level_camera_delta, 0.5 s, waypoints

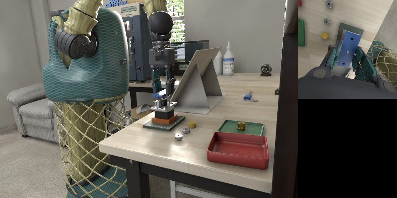R 45 159 816, 0 100 0, -86 0 51, 39. Camera 1054, -1 23 97, 100 6 0

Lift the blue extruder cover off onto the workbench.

R451468419500500500491
